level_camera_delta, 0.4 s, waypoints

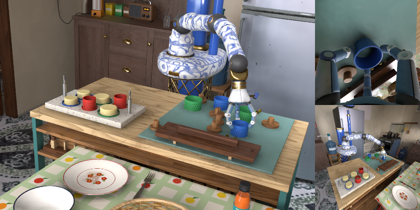R 378 648 1435, 9 95 -30, -6 -30 -95, 66, tips 0 -41 146, 36 21 146, -35 20 146. Base. Camera 698, 2 38 93, 100 -6 0

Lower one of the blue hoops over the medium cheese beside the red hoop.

R496456501500503500485t500518495i478487492m521489493 B500500500
